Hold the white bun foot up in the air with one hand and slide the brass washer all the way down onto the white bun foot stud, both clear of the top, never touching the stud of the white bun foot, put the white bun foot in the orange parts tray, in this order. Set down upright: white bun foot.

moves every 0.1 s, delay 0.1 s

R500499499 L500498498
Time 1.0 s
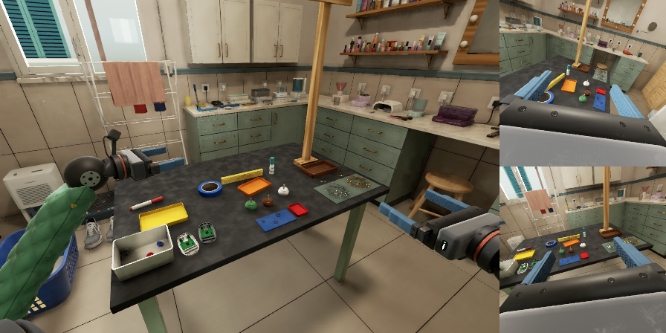C526 R584566346472507596596492528110e682611213 L444565403572507569569500428110e353648290

R500497498 L500497499
R501492498e500494500 L500492499e500492502
R501486499e499487500 L501485499e500485501
R500480498e499482500 L501479498e500480501
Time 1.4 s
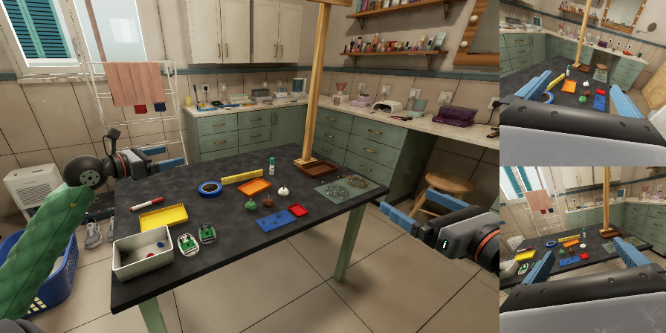C527 R584565346472507596596492528110e683611213 L443564403572507569569500428110e353649290

R500475498e500478502 L500475498e499477504
R500473499e501476504 L500472498e498476506
R501476499e501478502 L500475499e499477505
R501478499e500480501 L500478499e499479503
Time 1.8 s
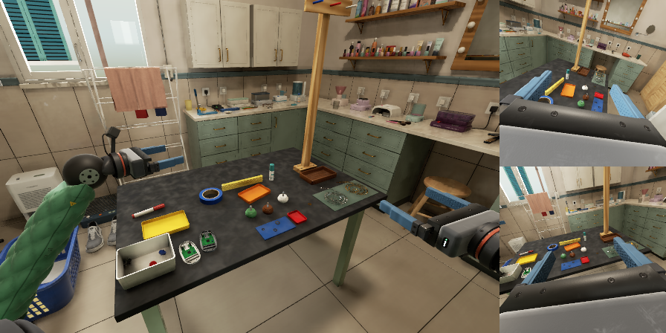C526 R584564346472507596596492528110e683611214 L444563403572507569569500427110e353648291

R500480498e499482500 L501480498e500480501
R500478498e499480501 L501477498e500478502
R500478498e500480500 L500477498e500478502
R501479499e500481500 L500479499e500479501
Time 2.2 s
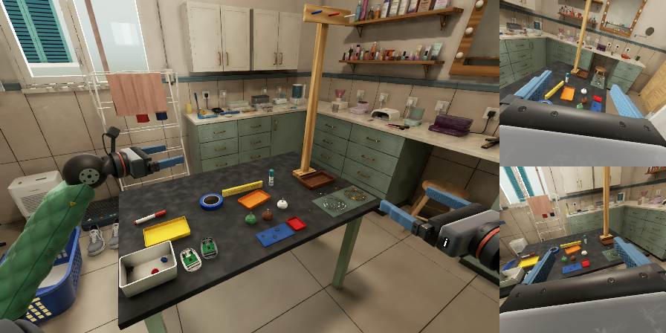C526 R584564346472507596596492528110e683611213 L444563403572507569569500428110e353648291

R501477499e500480501 L500477499e499478503
R500479498e500481501 L500478498e500479502
R500480498e499481500 L501479498e500480501
R501479498e499480500 L501478498e500478501
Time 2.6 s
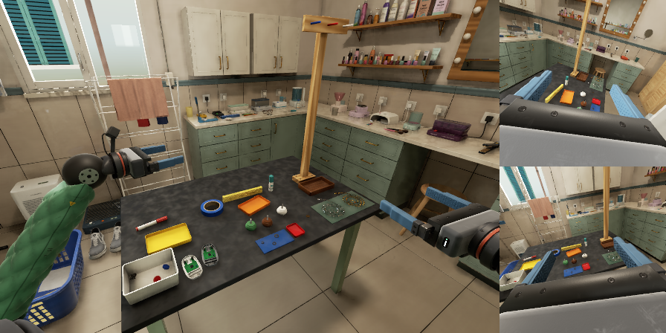C527 R584564346472507596596492528110e683611213 L443563403572507569569500428110e353648291

R501481498e499482499 L500481498e500480500
R500487498e498487499 L500487499e501484498
R500493499e499493500 L500492499
hold
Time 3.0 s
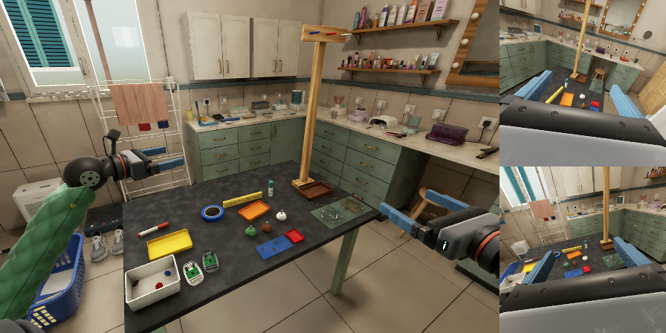C526 R584566346472507596596492528110e682611213 L443565403572507569569500428110e353649290

hold
hold
L501498498
hold
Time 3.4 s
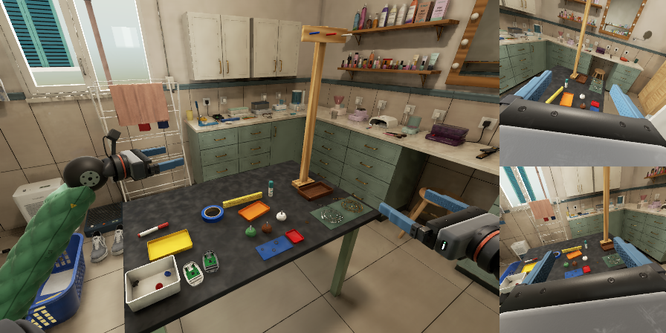C527 R584566346472507596596492528110e682611213 L443565403572507569569500428110e353648290

R500502502499500500500 L503501500500501501500
R499506507498501500492 L507505503500502501497
R499514516496502500500 L515513509500504502500
R498522526494502500485 L522520514499507504494
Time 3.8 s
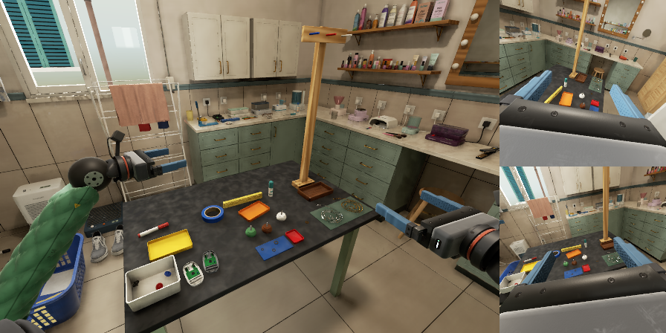C526 R584568349473509596596492527110e682611215 L446567404574508567567501426108e353648291

R497528534491502499500 L528526518499509505500
R496532538490503499492e487513538 L531530520499510505497
R496534539490504500500e484515539 L533533521499510505500
R497534538490504500493e484512538 L533532521499510506497
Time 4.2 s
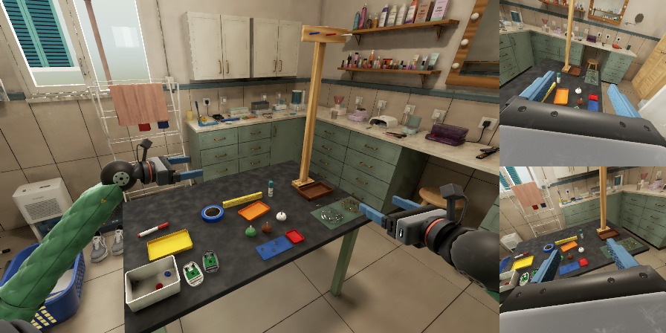C527 R582582365477523595597495524087e678616228 L458580413582515556556504417101e352644297

R497533538490503499500e485508538 L533531520499510506500
R496533538489503499492e484507538 L533532520499511506497
R496532538489504499500 L532532521498511506500
R496533538490504499493 L532531521498510506497
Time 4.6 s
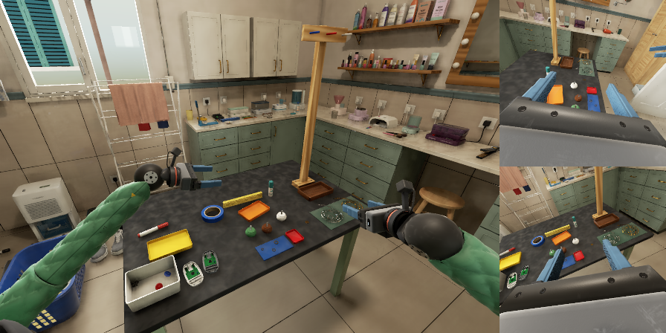C527 R580598383482538591598498520072e671621244 L473596423588523542541506409095e354639310

R496534537490503500500 L532532520499510506500e524501535
R497533538490503500492 L532532520499510506500e530505536
R496532538490503499500 L532531521499510506500
R495533538490504499493 L533532521499511506495
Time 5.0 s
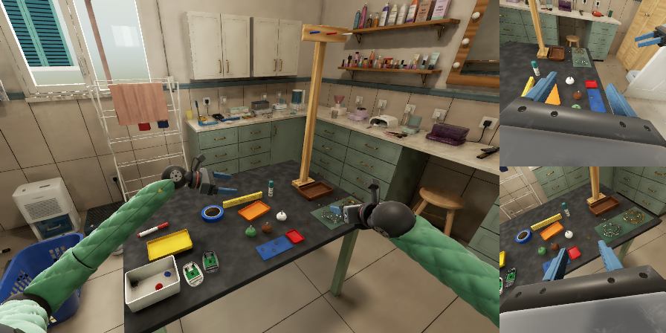C527 R578614400487552585599500515057e663622258 L487611433591532527526507404092e362638323

R496533538490504499500e474503538 L533532521499511506500
R496533537490503499492e473503536 L531531521499510506497
R496532538490503500500e471500537 L532532521499510506500
R496532538490504500493e470498537 L532531521499510506497
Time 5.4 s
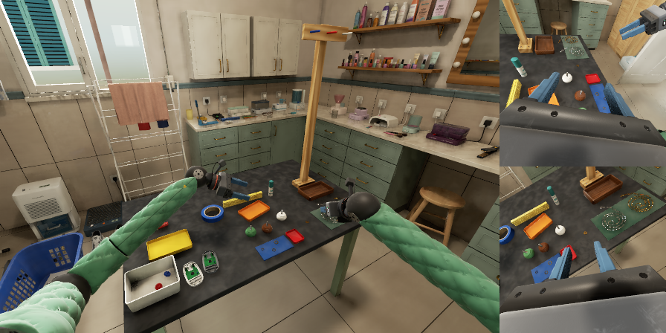C527 R576629418492565576599500510042e653623273 L501626443591540511509507401084e377640337

R496533538489504499500e467498538 L532532521499510506500
R496532537490503499492 L531532521499510506497
R496531537490503499500 L531531521499510506500
R495533537490504500496 L531531521499510506500
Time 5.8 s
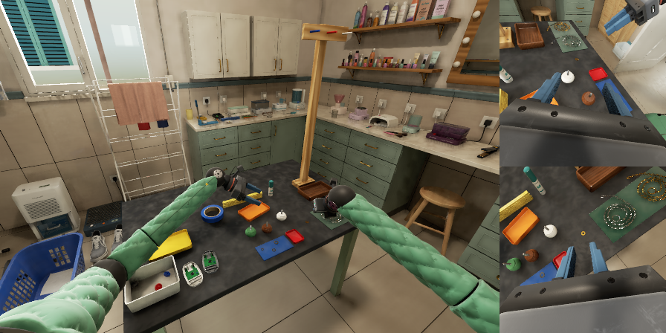C527 R574645435496576565600501505027e640621288 L515641452588548496493505400078e396641349

R496533536490504500500 L529533520499509506500
R497532531491503499500 L525532517499508505500
R497530524493503499500 L520529513499507505500
R498527518494502499500 L515526510500506504500
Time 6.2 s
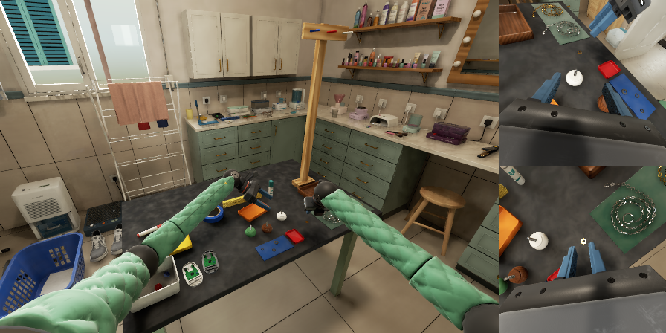C527 R572661450500585552600500500023e624618302 L527657461582554482478501402078e416638360

R499519512496501500500 L511519506500504503500
R500510507498501500500 L506511502500502502500
R500504502 L503503500
L501500500501500501500
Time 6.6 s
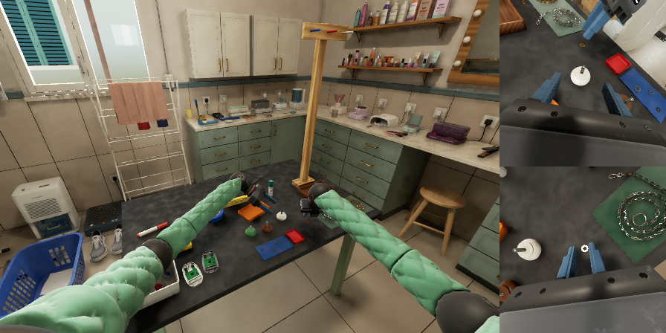C527 R572669455501588547600500498023e614617309 L531665463579557477472500404078e426636364

L500499499
hold
hold
hold
L500497499
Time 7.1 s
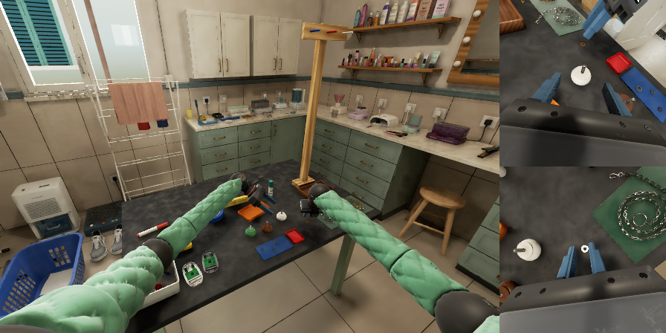C527 R572669455501588547600500498023e614617309 L531665464579557477472500404078e426636365

R500496498 L500496498e513500503
L500496498
hold
hold
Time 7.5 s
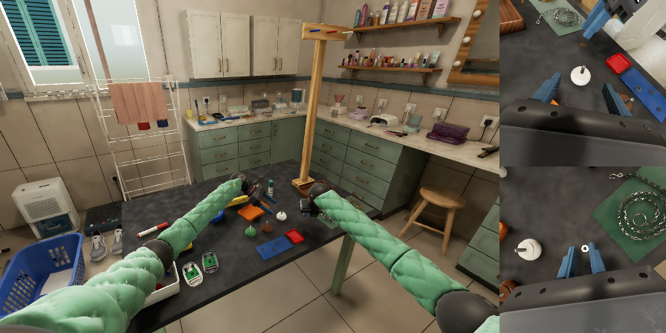C527 R572669455501588547600500498023e614617309 L531665464579557477472500404078e426637364

hold
R501502500 L503501498
R501506502 L506505497
R501512503 L511511496
R500515503 L515515496
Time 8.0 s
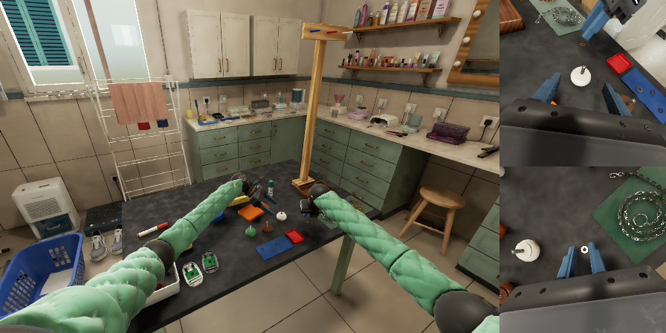C527 R572671456501588547600500498023e613617309 L533666463579557477472500404078e427637364

R501515501 L517516495
R501511499 L515513495
R500506499 L514510495500500500500
R500502499 L512506495
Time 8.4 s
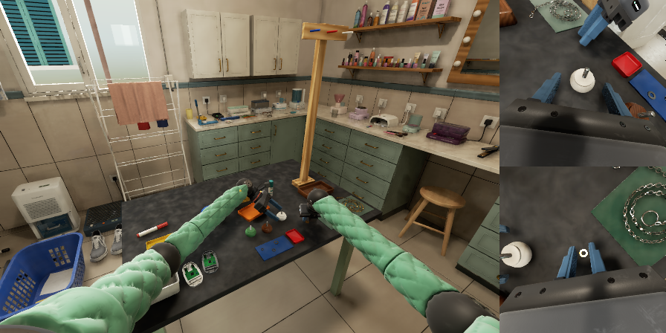C527 R572677457501588547600500498023e610619310 L539674462579557477472500404078e432639363

R500501499 L508503496
L504502497
L502501499
hold
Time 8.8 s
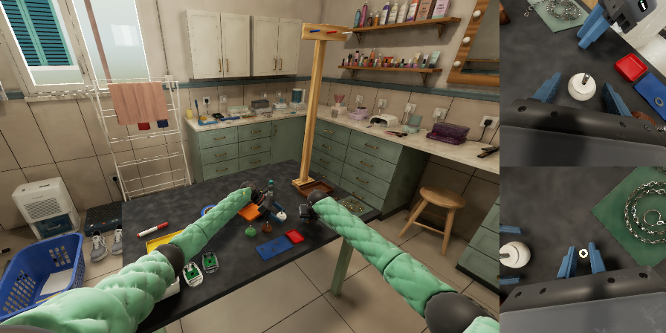C527 R572678457501588547600500498023e609620310 L543676461579557477472500404078e435640364

hold
L500498498500500500460
L500498498500500500460
L500498499500500500460
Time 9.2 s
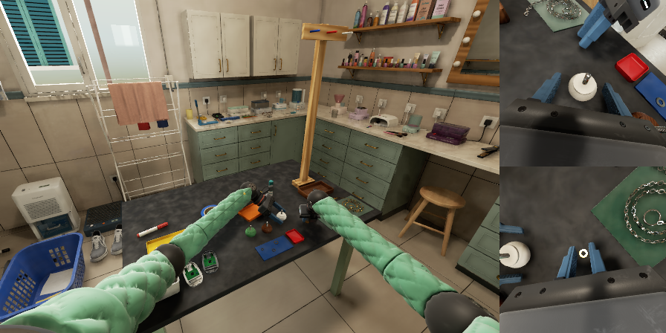C527 R572678457501588547600500498023e609620310 L543677461579557477472500404078e435640364

L500497499500500500460
L501497499500500500490
L500498499500500500490
L500498498500500500490
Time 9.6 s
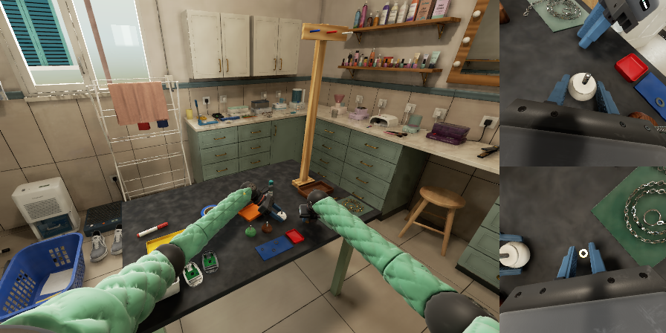C527 R572678457501588547600500498023e609620310 L543676461579557477472500404048e436640364

hold
L500497499
L500494499
L500488499
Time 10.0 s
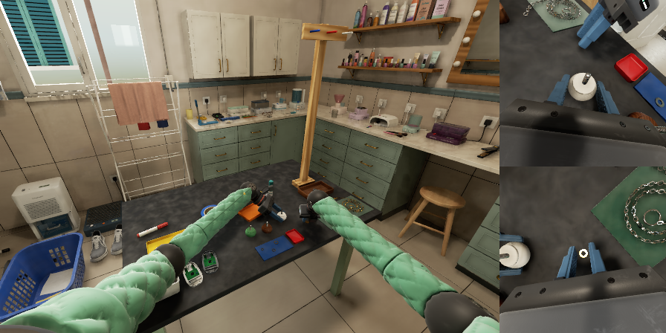C527 R572678457501588547600500498023e609620310 L543676461579557477472500404048e435640364

L501478498501503500500
L502470497500506500500
L503466496500510500500
L503467496500513500500
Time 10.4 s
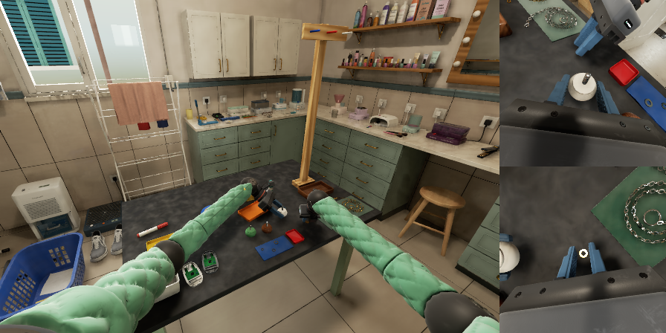C527 R572678457501588547600500498023e610620310 L544668461578557474468500405048e435637366

L503474496500511500500
L502482497500507500500
L501491497500504500500
hold
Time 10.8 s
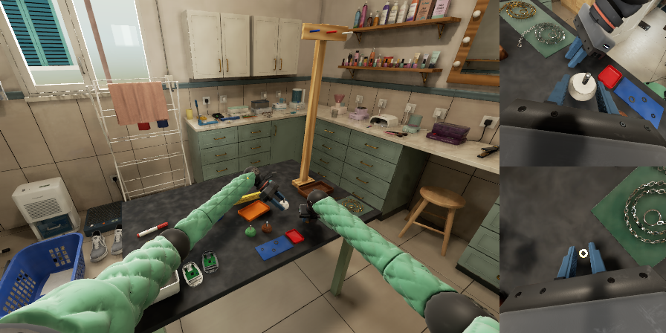C527 R572678457501588547600500498023e609620310 L544658459573557462454500411048e439630371

L500498499
hold
R500500499500500500489
hold
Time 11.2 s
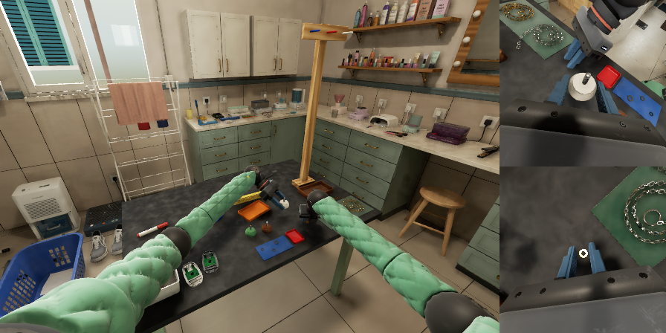C527 R572678457501588547600500498023e609620310 L544657459572557461452500412048e440630371

hold
hold
hold
hold
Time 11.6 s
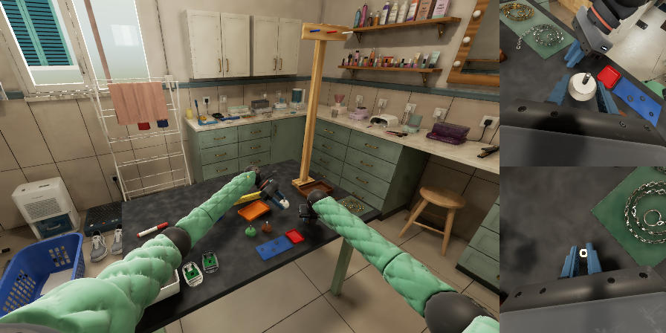C527 R572678457501588547600500498015e609619310 L545657459572557461452500412048e440630371

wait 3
R500497498
R500492498
R497481498
R493471498500499500500
R488463497500497500500
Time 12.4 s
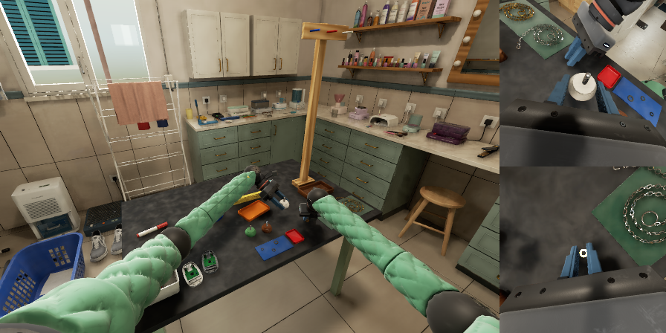C527 R571675457501588547600500498015e610618310 L544657459572557461452500412048e439630371

R483457496500496500500
R479454495500495500500
R476453496500494500500 L501498498
R475455497500494501500 L504496498
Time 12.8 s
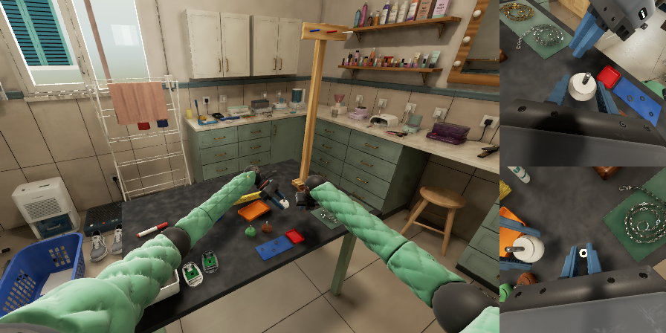C527 R564657456499588547600499504015e613613312 L544657459572557461452500412048e439630371

R475458498500495501500 L506494497e517498502
R478468502500496500500 L509492495
R480479507500497500500 L511492494
R484491509500498500500 L510492496
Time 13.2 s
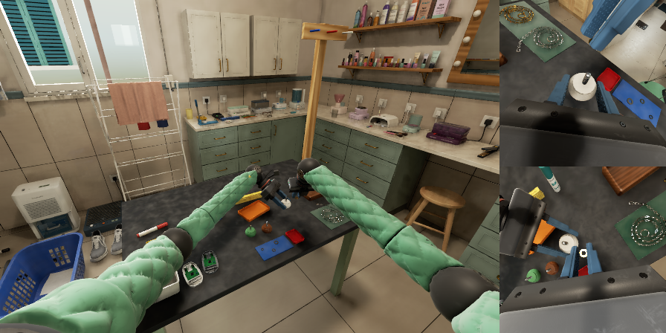C527 R553640456494588547599500512015e611606316 L547656458572557461452500412048e441630371

R489499509 L507493497
R495502505 L504495497
R499501501
hold
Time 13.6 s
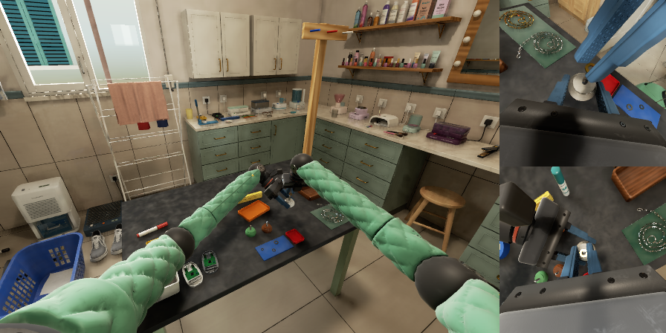C527 R548639460494588547599500514015e605603319 L550654457572557461452500412048e443630371

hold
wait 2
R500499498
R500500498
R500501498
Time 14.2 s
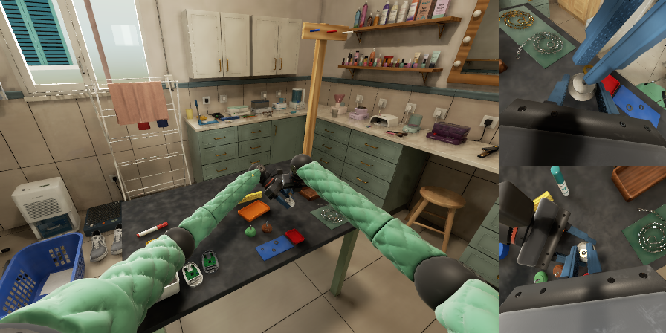C527 R548640460494588547599500514015e605604319 L550654457572557461452500412048e442630371

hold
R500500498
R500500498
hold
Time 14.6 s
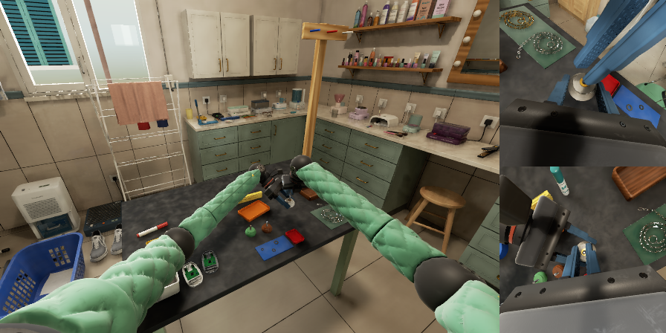C527 R548641460494588547599500514012e605604319 L550654457572557461452500412048e442630371

hold
R500498498500500500510 L500498498
hold
hold
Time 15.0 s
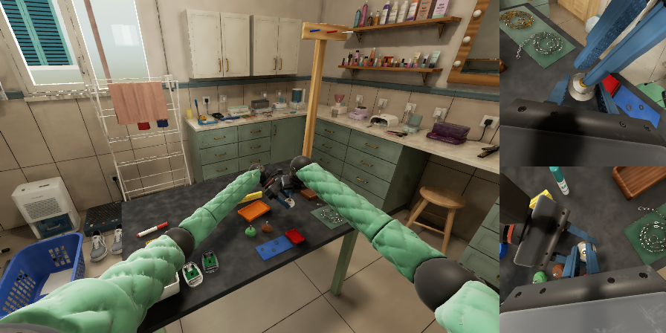C527 R548641460494588547599500514014e605604319 L550654457572557461452500412048e442630371

hold
hold
R501500498
R501503498
R501507499
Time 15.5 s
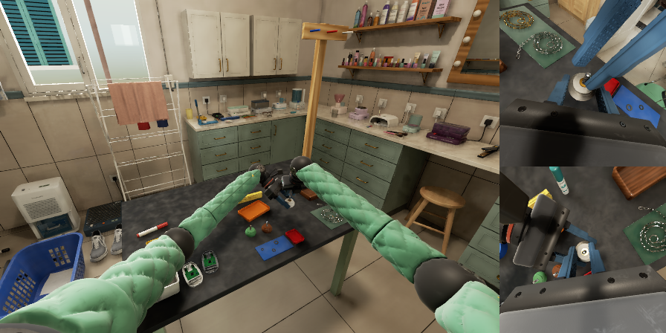C527 R548642460494588547599500514022e605604319 L550654457572557461452500412048e442630371

R500510499
R500510499
R500507499
R500504498
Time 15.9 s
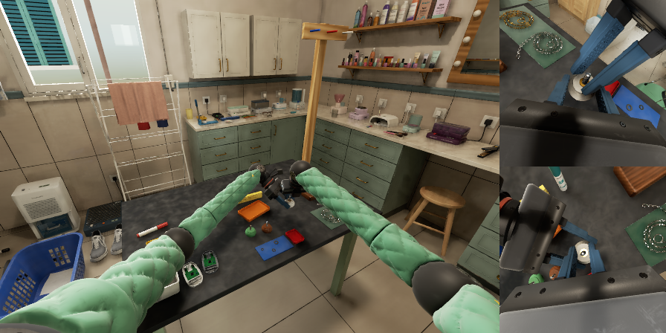C527 R548647460494588547599500514022e604606318 L550654457572557461452500412048e442630371

R500502498
hold
R501499499500500500490
hold
hold
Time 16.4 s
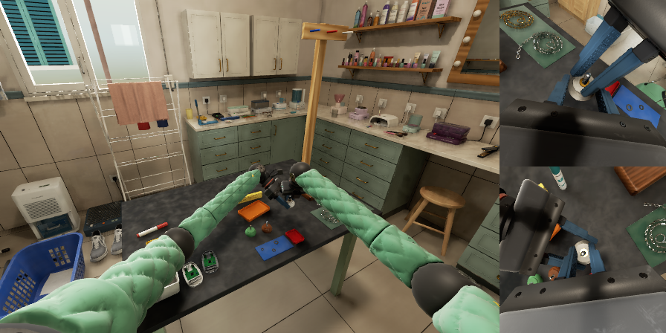C527 R548648460494588547599500514022e604607318 L550654457572557461452500412048e442630371

R500498498
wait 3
R500499499
hold
hold
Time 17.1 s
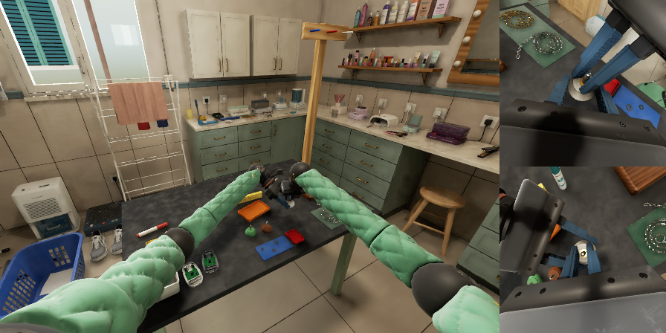C527 R548648460494588547599500514015e604607318 L550654457572557461452500412048e442630371

R500499498501500500510
R500499498501500500507
R501499499500500500500
R501499499
hold
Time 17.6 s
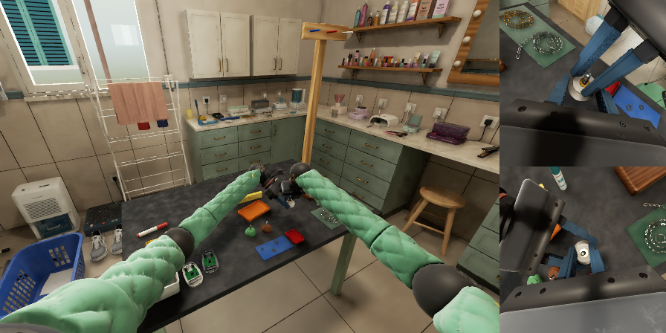C527 R548648460494588547599500514022e604607318 L550654457572557461452500412048e442630371

R500496497
R501492495
R501485492
R502478488
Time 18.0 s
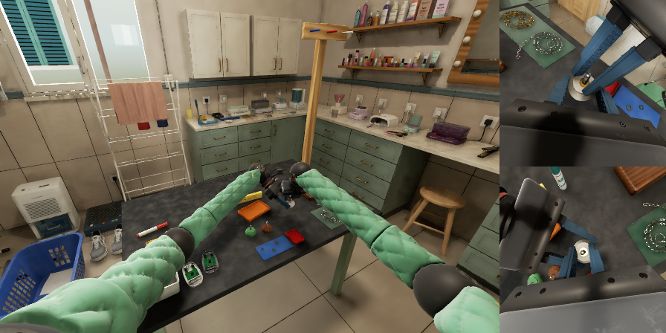C527 R548647459494588547599500514022e605607318 L550654457572557461452500412048e442630371

R503474481 L496498499
R504473474 L490499501500499500500
R504474469 L480501505500498500500
R504476468 L471503507500497500500
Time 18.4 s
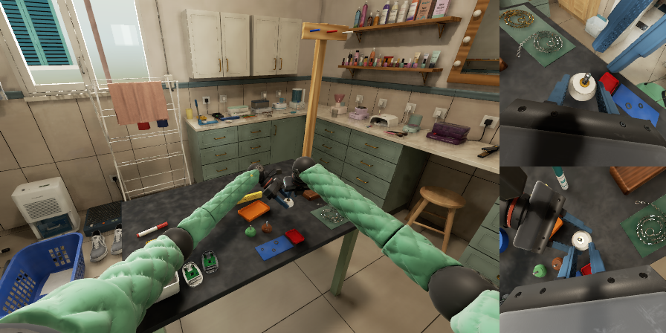C527 R549637451494588547599500513022e612606315 L548654457573557461453500412048e441630370

R503482474 L462504510500496500500
R502488482 L455506512500495500500
R501494490 L453506513500495500500
L455507512500495500500
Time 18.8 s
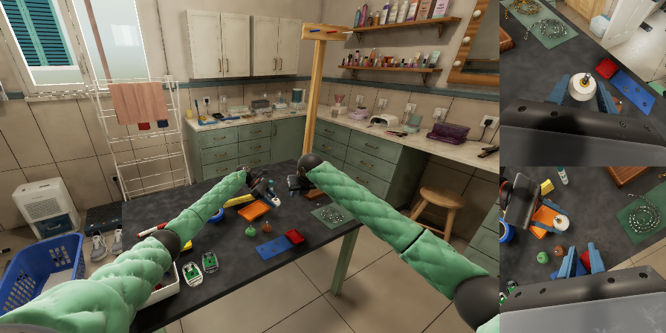C527 R550629441494588547599500513022e621606310 L532657463575557466458500409048e430631369

L459509511500496500500
L465511509500497500500e497500499
L473513506e503500499
R501498498 L483514503500499500500
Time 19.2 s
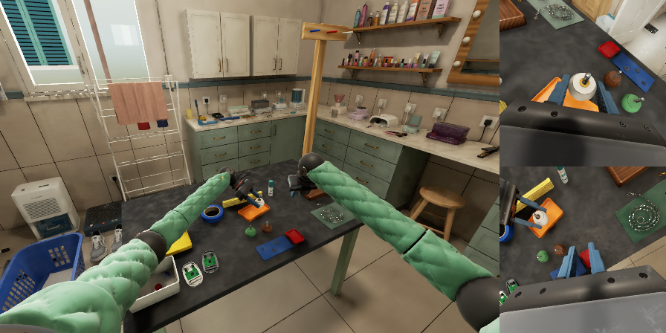C527 R551629440494588547599500514022e622606310 L514661468577557470464500407048e421631367

L489510502
L494506500
L497502499501500501500
hold
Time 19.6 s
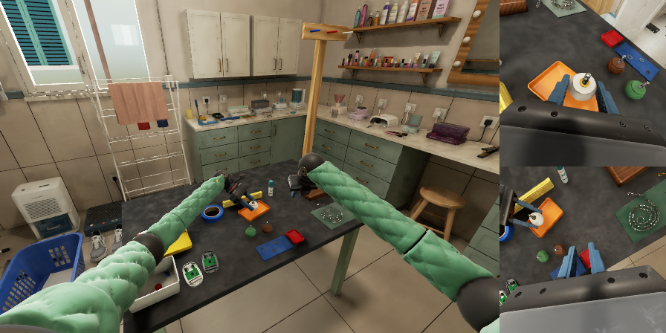C527 R551629440494588547599500514022e622607310 L508667469577556471465500406048e420632366

R500497499
hold
hold
hold
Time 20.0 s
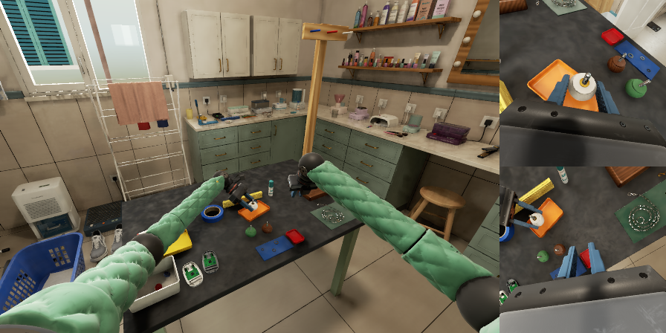C527 R551629440494588547599500514022e622606310 L508667469577557471465500406048e419631366

hold
R501498498 L501497498
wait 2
R500499498
hold
L500499499
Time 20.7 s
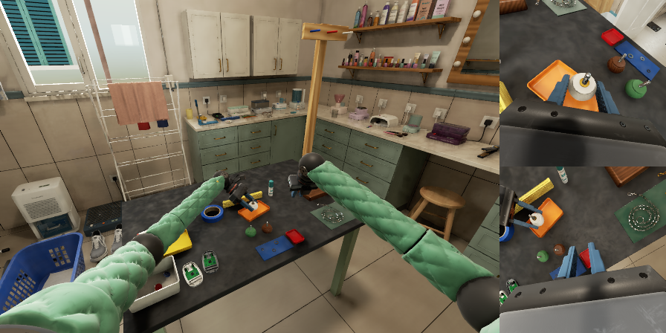C527 R551629440494588547599500514022e622607310 L508667469577557471465500406048e419632366

L500503499
L500507500
L500512501
L501513500
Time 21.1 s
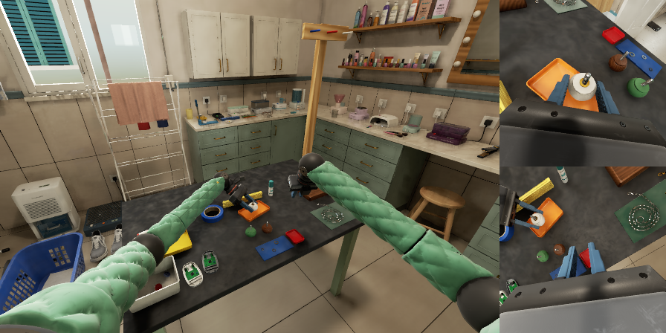C527 R551629440494588547599500514022e622607310 L508670470577557471465500406048e420632366

L500511499
L500507499
L500503499
L500501499
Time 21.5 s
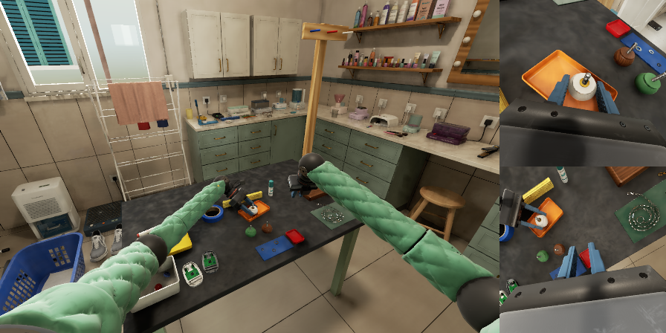C527 R551629440494588547599500514022e622607310 L508675470577557471465500406048e422633366

hold
hold
L500499499500500500513
hold
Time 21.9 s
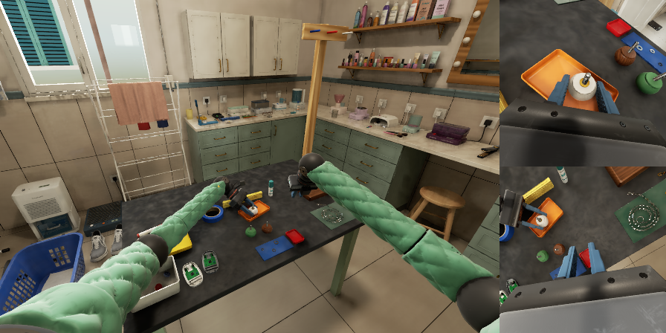C527 R551629440494588547599500514022e622607310 L508676470577557471465500406048e423633366

hold
L500499498
hold
L498494499
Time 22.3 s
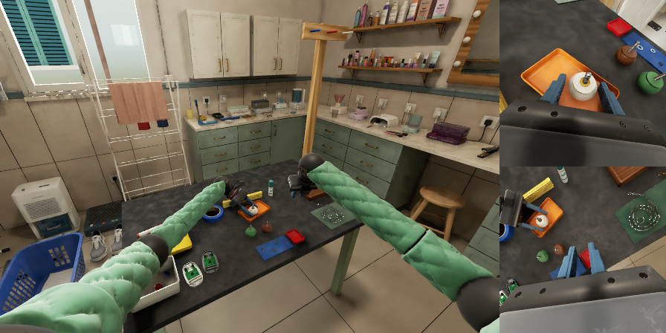C527 R551629440494588547599500514022e622607310 L508676470577557471465500406061e423633366

L496490500
L491484502
L486478504500500500505
L483471505
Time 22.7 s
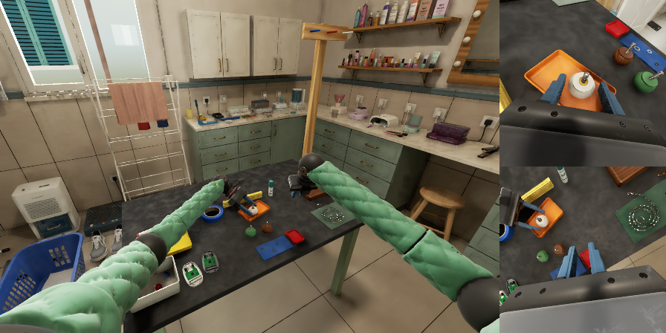C527 R551629440494588547599500514022e622607310 L506673471577557471465500406061e421631366

L482465505500500500515
L480461506
L480459506500500500504
L483466505
